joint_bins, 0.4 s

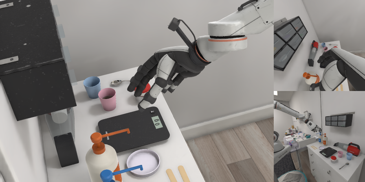R joints 53 -8 126 -59 32 138, 353 -513 322, 65 -42 -63, -70 -65 -29, 90, tips 21 11 177, 34 122 178, 9 123 178, -14 57 93, -31 56 84. Torso joints 526. Camera 1089 10 1085, -63 -45 -64, -50 86 -11

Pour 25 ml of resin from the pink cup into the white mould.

143 165 109 97 152 153 172 128 128 128 128 128 128 128 128 128 128 128 128 128 128 128 128
